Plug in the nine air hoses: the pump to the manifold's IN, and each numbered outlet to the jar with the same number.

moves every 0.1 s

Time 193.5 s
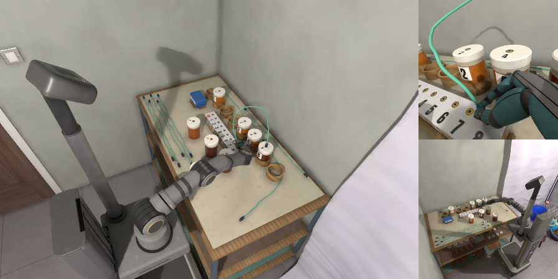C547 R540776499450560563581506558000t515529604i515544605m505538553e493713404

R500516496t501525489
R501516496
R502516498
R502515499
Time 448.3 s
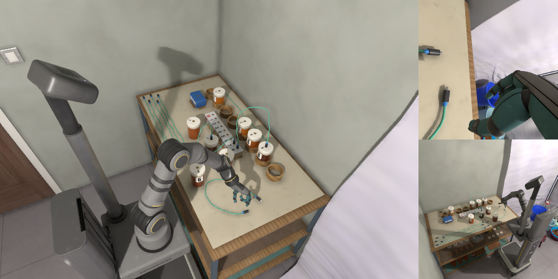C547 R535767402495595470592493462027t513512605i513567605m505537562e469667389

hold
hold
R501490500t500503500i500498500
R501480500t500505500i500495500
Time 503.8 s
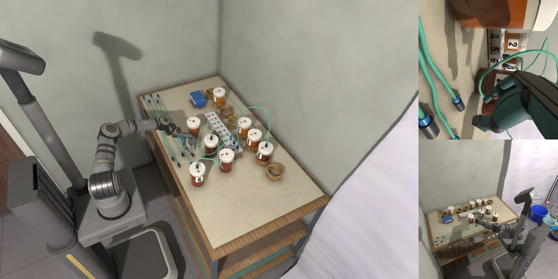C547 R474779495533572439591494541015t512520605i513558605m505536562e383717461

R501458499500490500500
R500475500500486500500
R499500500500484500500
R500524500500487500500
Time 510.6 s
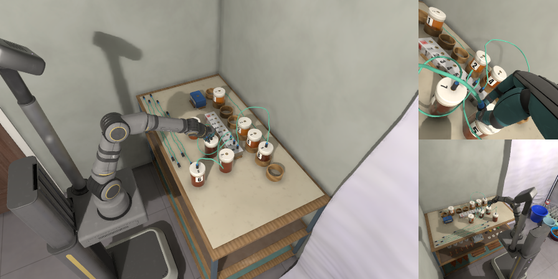C547 R498737474492598519583496556002t511528605i513548605m505538553e415663417

R527506500517494514500
R530510503517493514500
R532513503517492514500
R532514499516492514500
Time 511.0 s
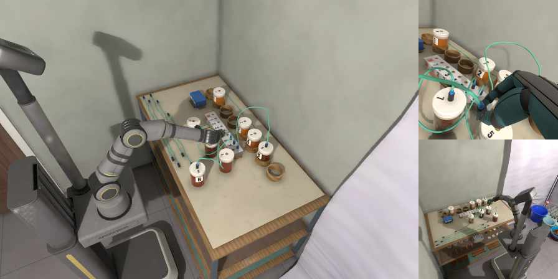C547 R507740476474589536578497562002t509529604i514548605m505538553e429670417

R533515495516492515500
R533515491515493515500
R531515489513494513500
R526514488511494511500t508526489
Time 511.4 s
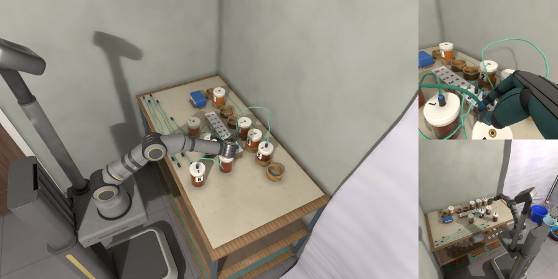C547 R518745473456577547573499569001t508529604i514548605m505538553e446687415

R519511489509496509500
R513508491506497507500t508523491i504478489
R508504495t508520492i503480491
Rt507513496i502487495m500500499
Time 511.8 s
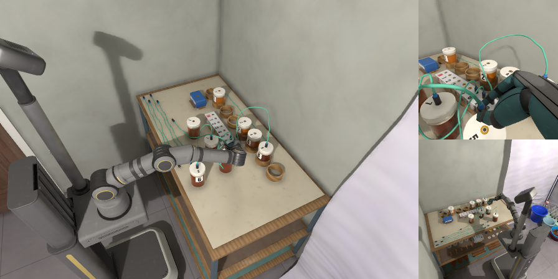C547 R522747471449570550570500571002t509528605i514548605m505538553e454700412

R501500500501500500500i502488495
hold
hold
hold
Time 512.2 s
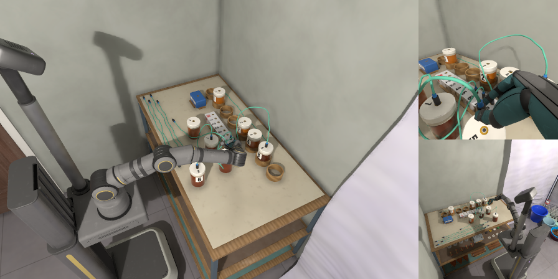C547 R522747471449569551570500571003t512528605i514549605m505538552e454701412

Rt502513496m500500501
hold
R499499500
hold
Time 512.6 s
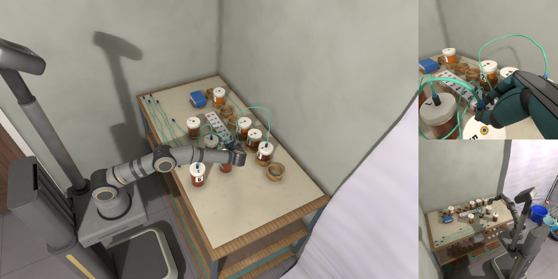C547 R522747471449569551570500571003t512528605i514549605m505538553e454701412

hold
hold
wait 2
R500502499500502501500
R500505499501505503500
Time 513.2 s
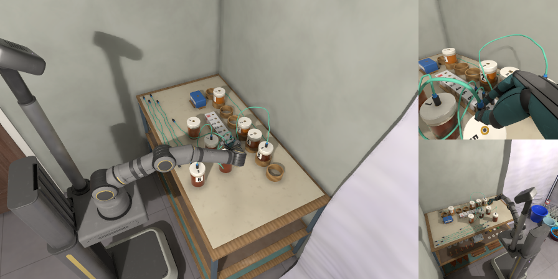C547 R522748471449569551571500571003t512528605i514549605m505538553e454700412

R500508499501509505500
R500510499502512506500
R501511498502513507500e494489503
R501511498502513507500
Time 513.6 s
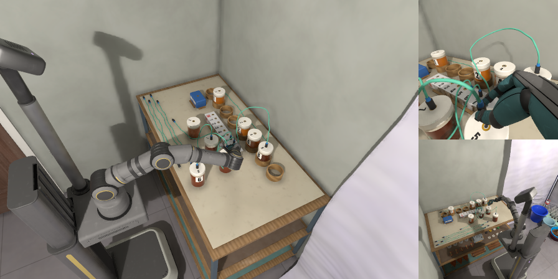C547 R522751471452564559580504560003t512528605i514549605m505538553e453697412

R501511498501511506500
R500510499501509505500
R500510500501506503500
R500510500501504502500
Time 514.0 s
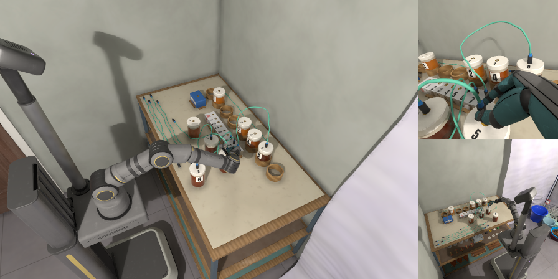C547 R523755471454561565585508552003t512528605i514549605m505538553e452695413

R500509499
R500507499
R500505499
R500505500
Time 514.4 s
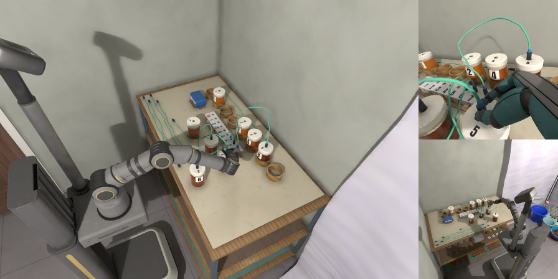C547 R523757471455560566586508551003t512528605i515549605m505538553e452696413

R500504500t502514496i501486495
R500504500t502517494i502484493
Rt502520493i503481492
Rt502522491i503479490
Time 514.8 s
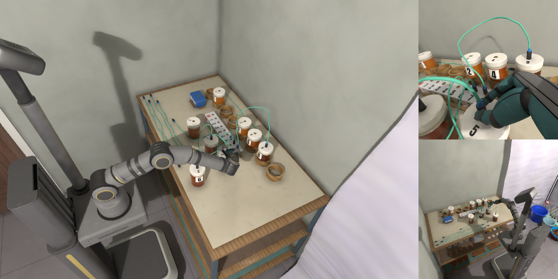C547 R523757471455560566586508551003t512528605i513548605m505538553e452696413

Rt502524490i503477489
Rt503527488i505475487
hold
Rt503530486i505472484
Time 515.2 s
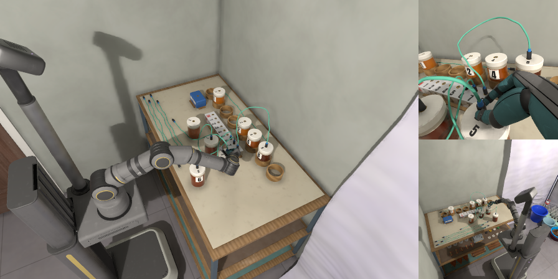C547 R523758471455560566586508551002t512528605i514548605m505538553e452696413

R499503499500500499500t504532484i506470482
Ri506469481
R499504499501500498500t504533483
R499506500
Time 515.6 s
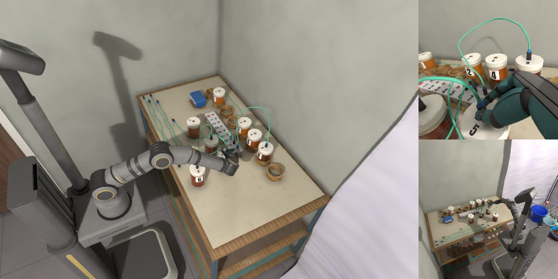C547 R522758471456560567586506551002t512529605i514548605m505538553e452696413

R499508500
R499511500
R499511499
R499511499
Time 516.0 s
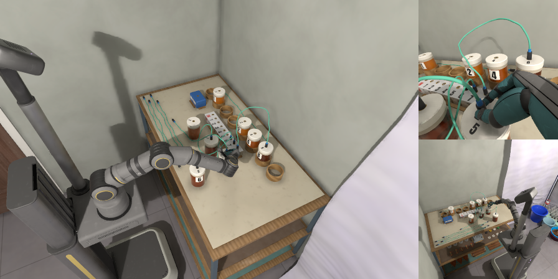C547 R522759471457560567586505551002t513529605i514548605m505538553e453696412

hold
hold
hold
R500508500498500501500t503532484
R500509501497500501500
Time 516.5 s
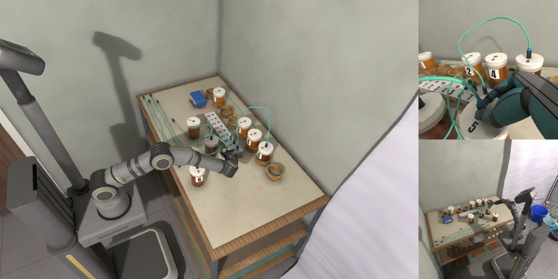C547 R522760471456560567586505551002t513529605i514548605m505538553e453697412

R499510502496500501500
R498511502
R498511501t504533482i506470482
R498511500498500502500
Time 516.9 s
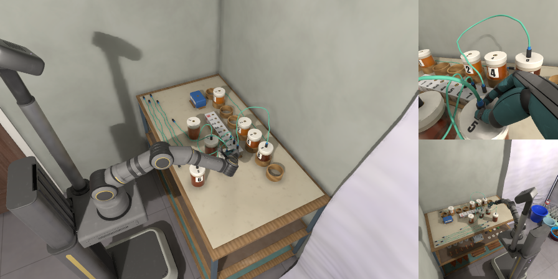C547 R522760471457562566586507551002t513529605i514548605m505538553e453697413

R499511499
R500510499
R501510500
R501509502
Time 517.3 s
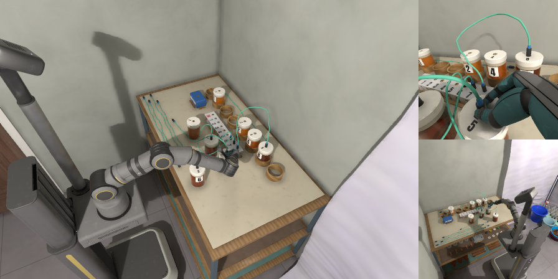C547 R522760470456561565586508551002t515529604i514548605m505538553e453697413

R500506502
R499503501
R499501501499500500500
R500500501
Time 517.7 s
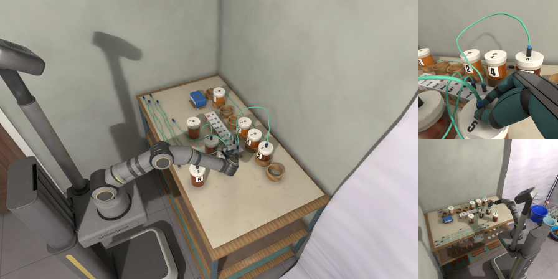C547 R522760471456562565586508551002t514529604i514548605m505538553e452697413

hold
hold
R500501500
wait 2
Rt502518493i503483493
R500500500t501500500i500499500
Rt500499500i500501500
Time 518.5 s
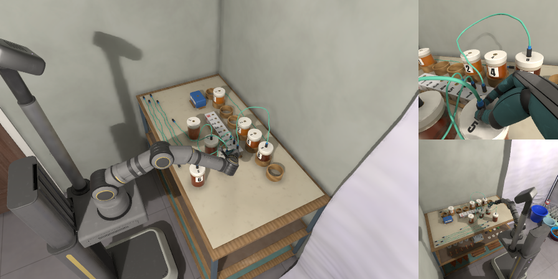C547 R522760471456562565586508551003t513528604i513549605m505538553e452696413

R500499500t500499500i500501500
R499495499t500499499i500502499
R499490499t500498500i500502500
R499486498t500496500i500505500m500499503
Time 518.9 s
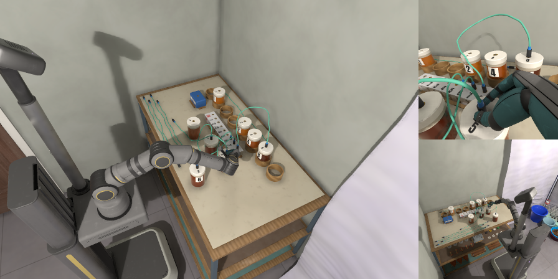C547 R522758471456562565586509551007t513526604i513552605m505538553e452695413

R499486498t500497500i500505500m500498504
R500490498i500503500m500499506
R500494499m500500504
Rt500501500
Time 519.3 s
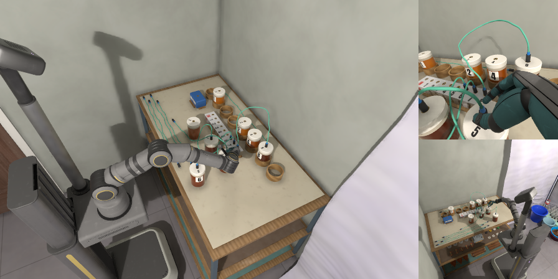C547 R522755470456562565586508551011t513523604i513556605m506536558e451693413

Rt500503500i500498500m500500504
Rt500505500i500495500
R500500500
Rt500504500i500495500
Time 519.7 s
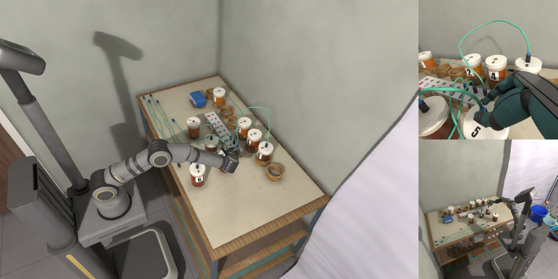C547 R522755470456562565586509551005t513527604i513552605m506536562e451693413

Rt500504500i500495500
Rt500504500i501495500
Rt500504500i501494500
Rt500504500i500500499
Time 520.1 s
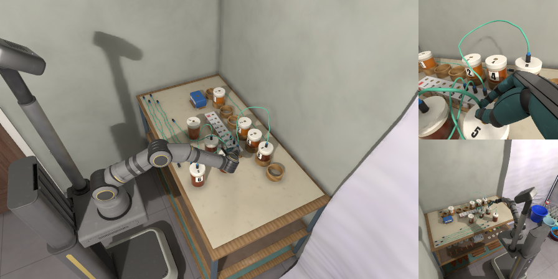C547 R522755470456562565586509551000t513531604i514549606m506536562e451693413

Rt500501500i500498499
Rt501510497i502487496m500500499
Rt502518492i504478491m500500497
Rt502525488i505472486
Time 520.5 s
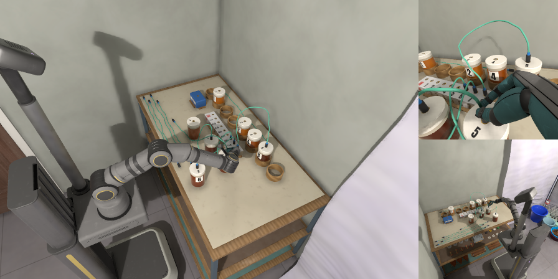C547 R522755470456562565586509551000t513532604i514547606m506536561e451693413

Rt502525488i505473486m500500497
Rm500500497
hold
Rm500500497
hold
Rm500500497
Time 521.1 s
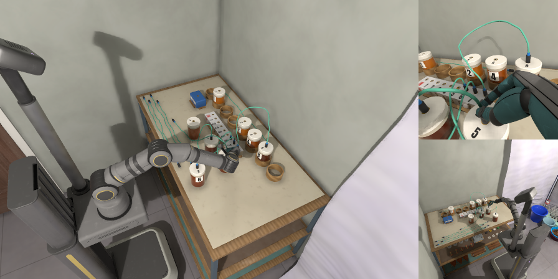C547 R522754470456562565586508551000t513532604i514546606m506536555e451693413

hold
R499503500
R499505500m500501498
R499508500
R499511501
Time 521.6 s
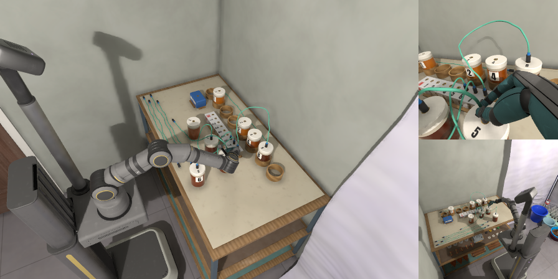C547 R522755470456562565586508551000t514532604i514546606m506537553e451693413

R498514501t502525488
R498516502
R498515501
R498513500
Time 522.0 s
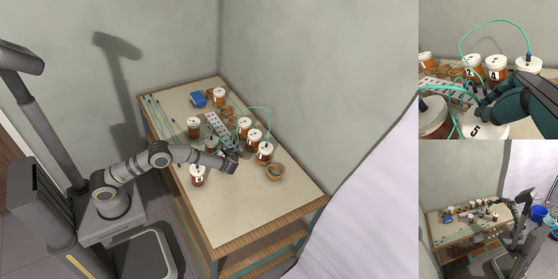C547 R522756470456562566586507551000t515532605i514546606m506537553e452694413

R498512499
R500512499
R500512500
R501511501
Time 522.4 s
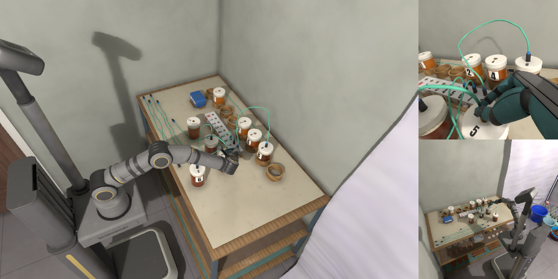C547 R522756470456561566586507551000t516532605i514546606m506537553e452695413

R499508501
R498504501
R498502501
R498501501
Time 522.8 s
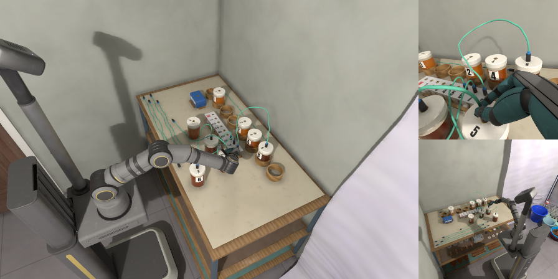C547 R522756470456562565586508551000t515532605i514546606m506537553e451694413

R499501501
R499501500
hold
hold
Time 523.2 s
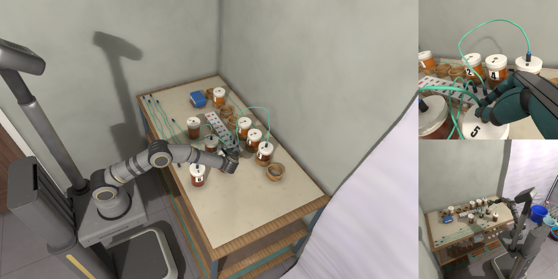C547 R522755470456562565586508551000t514532604i514546606m506537553e451694413

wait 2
Rt501522490i504476488m500500501
R500502500t500510496i502490495m500500504
Rt499494499i500506499m500499508
R501501499t498489500i498511499m500500507
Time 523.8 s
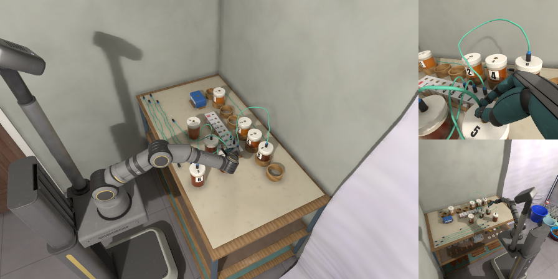C547 R522756470456562565586508551000t514531604i514548605m506537556e451694413

R502498497t498488500i498512499m500500505
R504493493i498511500
R507487489t500496500i500504500m500500502
R510481484t500499500i500500501
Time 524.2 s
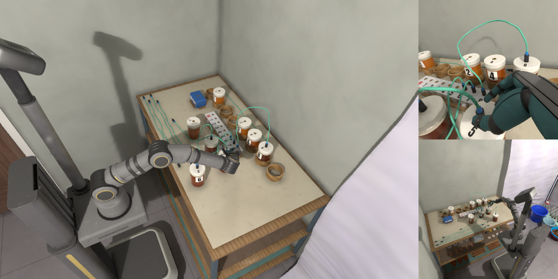C547 R523754469456562565586509551016t513520604i512560605m506537561e451694412

R511471480t500501500
R510460478
R507450485i500499500
R504446494
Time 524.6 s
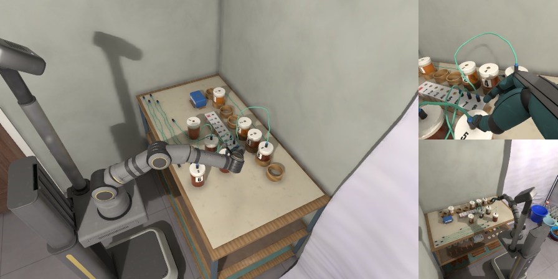C547 R527742462456562565586509550015t513520604i513559606m506537562e451691409

R502450501
R501459503
R500475501
R500488501
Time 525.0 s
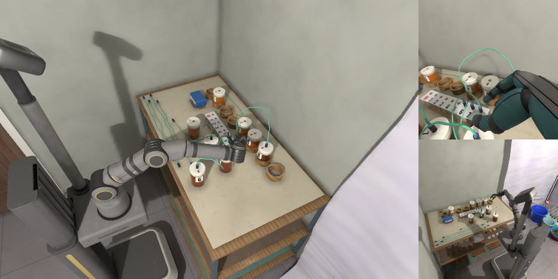C547 R527727463456562565586509551015t513521604i513558606m506537562e449688409

R500497500
R500499500501500500500
hold
hold
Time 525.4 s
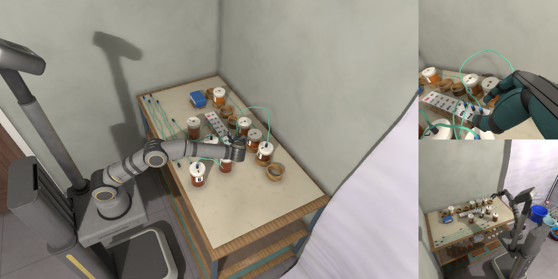C547 R527726463456562565586508551015t513521604i513558606m506537562e449688408

R500491500
R500481500
R500468499
R500461499
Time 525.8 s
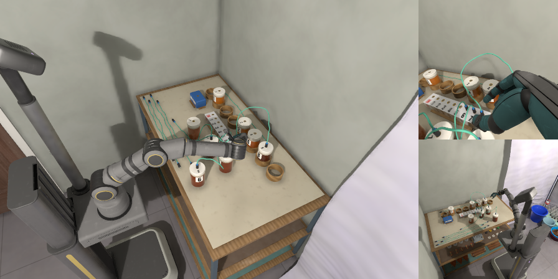C547 R527721463456562565586508551015t513521604i513558606m506537562e449687408

R500461499
R500468500
R500480500
hold
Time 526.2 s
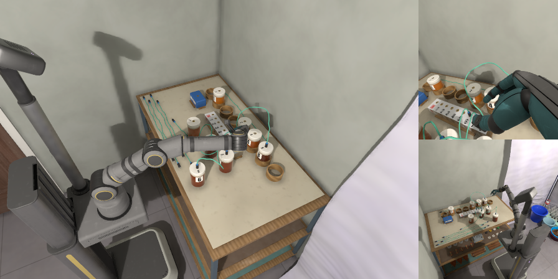C547 R527709463456562565586508551015t513521604i513558606m506537562e449687408

hold
hold
hold
B506506500
B518515500
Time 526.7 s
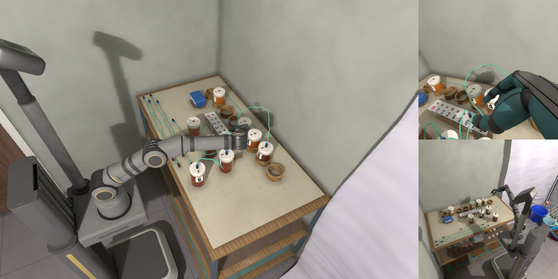C547 R527708463456561565586508551015t513521604i513558606m506537562e449687408

R501500502 B531527500
B540534500
B544539500
B543538500
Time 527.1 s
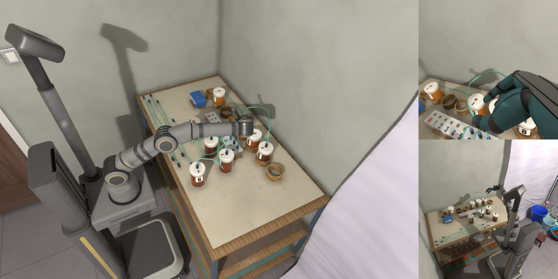C547 R536709483456562565586508551015t513521604i513558606m506537562e457687425

B538534500
B529525500
B517514500
hold
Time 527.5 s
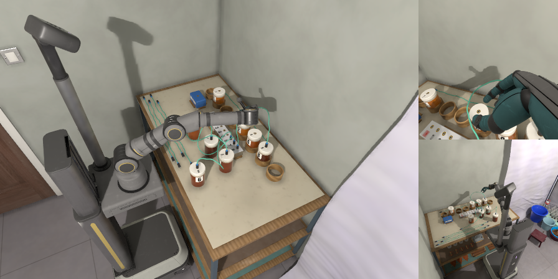C547 R542709496456562565586508551015t513521604i513558606m506537562e463687440

hold
hold
hold
hold
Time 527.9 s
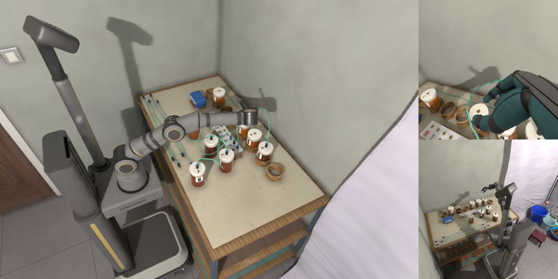C547 R541709495456562565586508551015t513521604i513558606m506537562e463687440

hold
hold
R500501501
R500506507498503502500
R500516517496506504500
